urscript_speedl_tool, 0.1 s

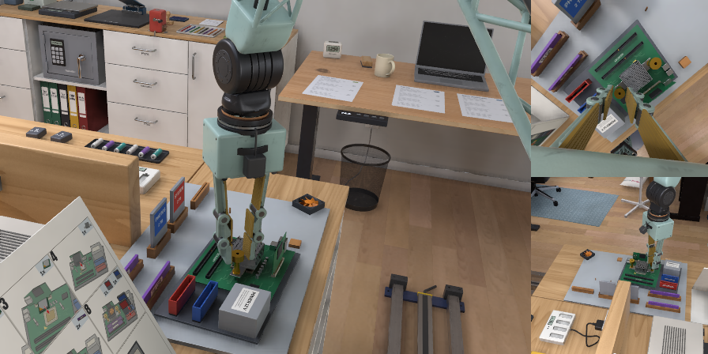R -10 582 868, 0 100 0, 92 0 40, 31. Base. Camera 682, 3 45 89, 100 -7 0

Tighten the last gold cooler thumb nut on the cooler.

speedl(in_tool([0.000, 0.000, 0.000, 0.00, 0.00, -0.04]), a=5)
rq_move(210)
set_base([0.000, 0.000, 0.00])
